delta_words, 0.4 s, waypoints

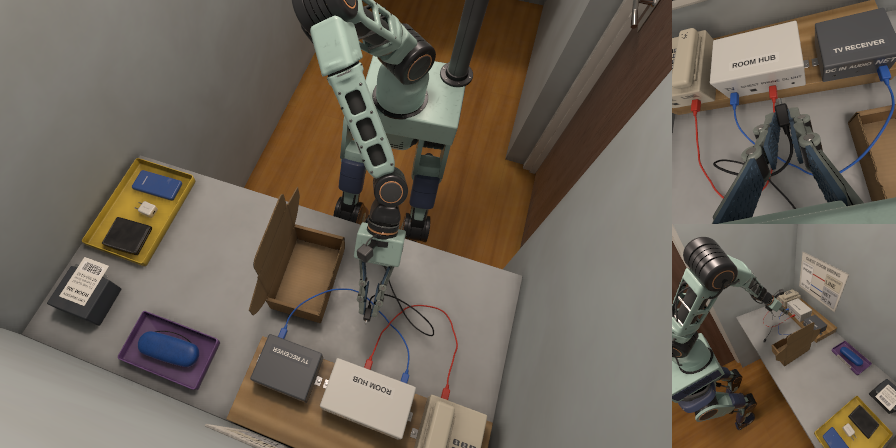R 43 984 282, -14 77 -63, -97 2 24, 15. Base. Camera 1173, -3 90 44, 100 3 0

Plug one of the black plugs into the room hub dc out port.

R left 20 down 83 near 37 tipaway 6 cw 6 tipright 1 close 14 B500500500
